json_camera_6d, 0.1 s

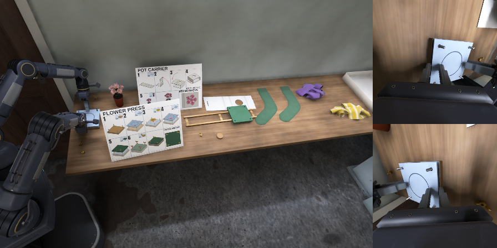R -600 8 1347, -19 14 97, 12 99 -11, 21. L -622 -96 1428, 2 91 41, 21 40 -89, 21. Base. Camera 1172, 9 -60 -79
{"right": {"position": [-0.600, 0.008, 1.347], "rotation": [0.975, -0.097, 0.200, 0.122, 0.986, -0.115], "gripper": 0.021}, "left": {"position": [-0.622, -0.096, 1.428], "rotation": [0.976, -0.110, 0.186, 0.215, 0.399, -0.891], "gripper": 0.021}, "base": [0.000, 0.000, 0.000]}

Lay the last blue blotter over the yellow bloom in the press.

{"right": {"position": [-0.599, 0.010, 1.343], "rotation": [0.975, -0.097, 0.200, 0.122, 0.986, -0.115], "gripper": 0.021}, "left": {"position": [-0.622, -0.099, 1.428], "rotation": [0.976, -0.110, 0.186, 0.215, 0.398, -0.892], "gripper": 0.021}, "base": [0.000, 0.000, 0.000]}
